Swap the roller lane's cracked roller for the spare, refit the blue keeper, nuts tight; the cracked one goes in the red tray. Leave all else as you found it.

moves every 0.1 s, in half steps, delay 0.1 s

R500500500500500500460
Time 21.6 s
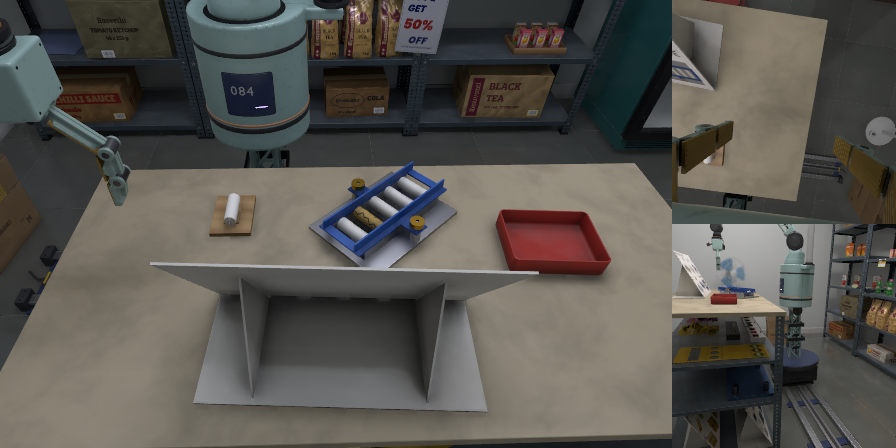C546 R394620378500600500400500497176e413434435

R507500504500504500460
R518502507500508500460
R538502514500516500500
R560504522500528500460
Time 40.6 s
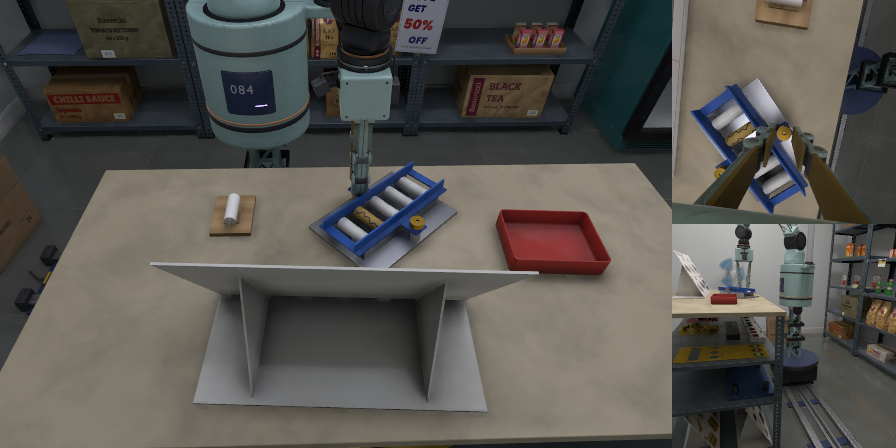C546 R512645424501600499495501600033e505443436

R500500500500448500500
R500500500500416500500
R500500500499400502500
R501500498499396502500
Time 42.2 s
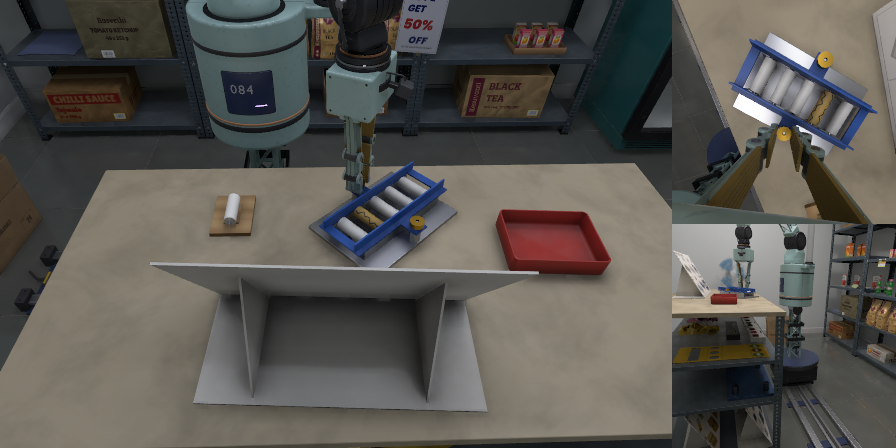C546 R512645424501600499475499403027e505443436

R503500500499398502500
R503500500498398499500
R503500500498398499500
R503500500500404500500
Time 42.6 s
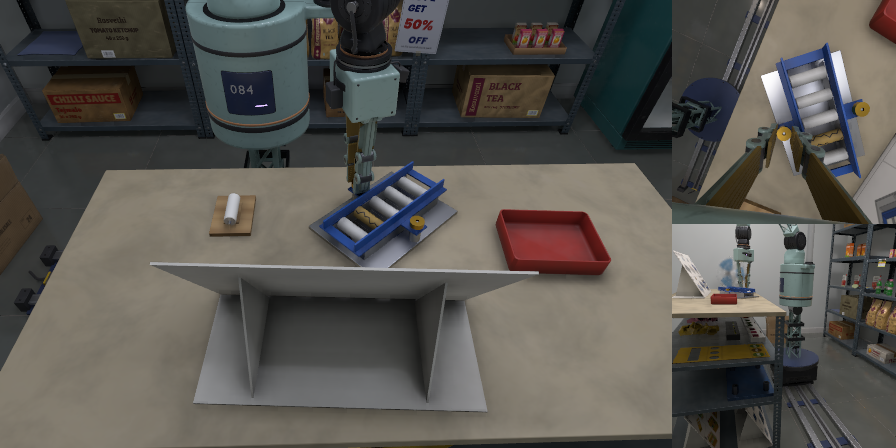C546 R512645424501600499549499413027e505443436

R503500500500440500500
R503500500500478500500
hold
hold
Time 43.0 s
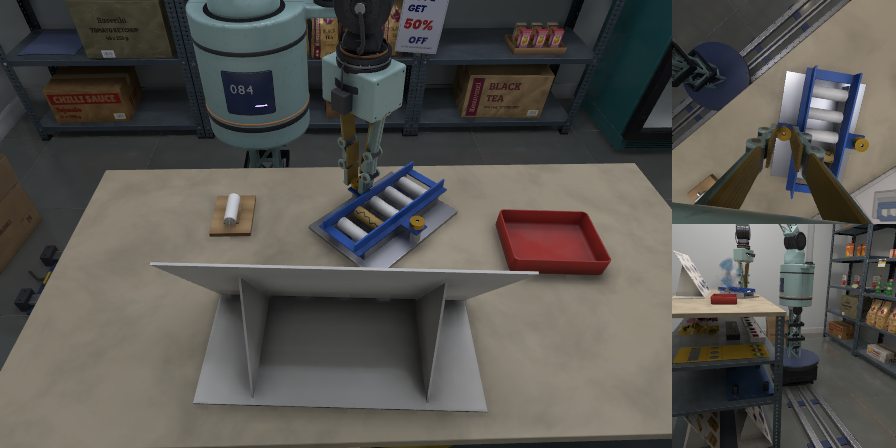C546 R512645424501600499571499429027e505443436

R500500500
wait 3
R502500501500506500510
R503500500500518500506
R503500500500552500500
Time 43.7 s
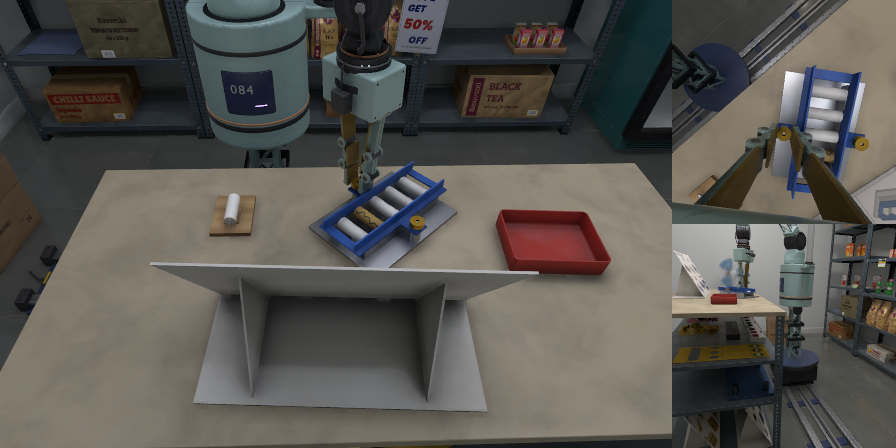C546 R512645424500600499567499425037e505443436

R500500500501586498500
R500500500500602497500
R498500499501604498500
R500502500501602498500
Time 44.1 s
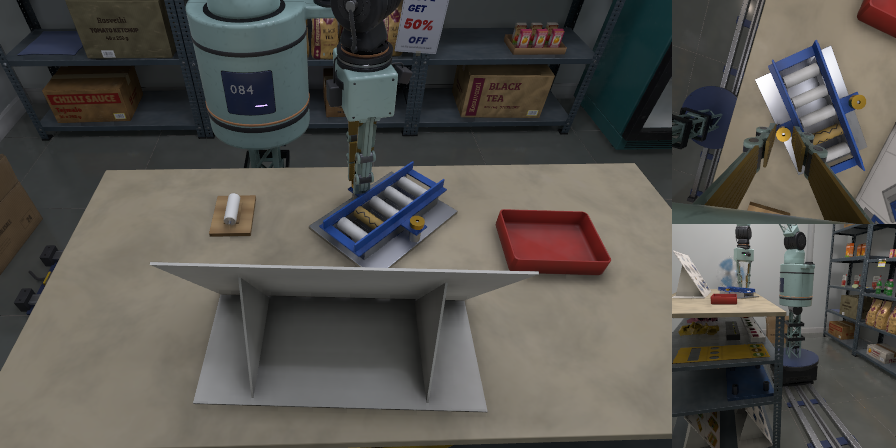C546 R512644424501600499502499400033e505442436

R499502502501602498500
R499500502501602498500
R499500502501604498500
R500500500501602498500
